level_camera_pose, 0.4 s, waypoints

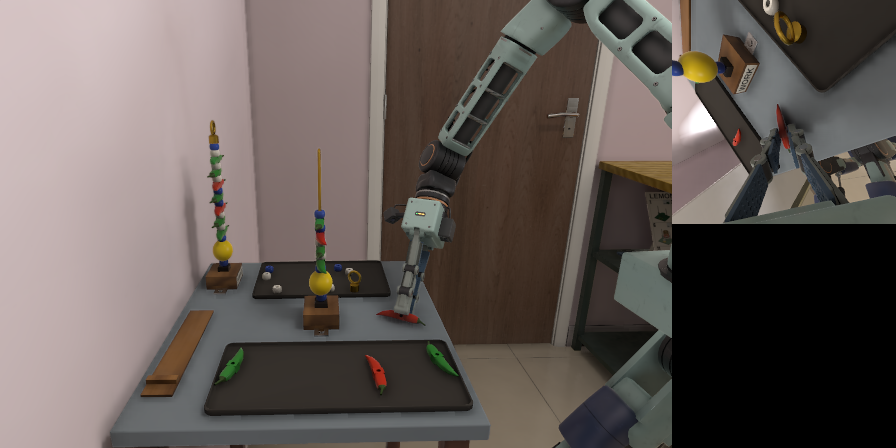R 121 384 740, -29 80 -53, 38 61 70, 15. Camera 1170, 0 30 95, 100 0 0
R530596435471580447538561570015

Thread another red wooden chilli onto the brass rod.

R531596435473582450539557572016
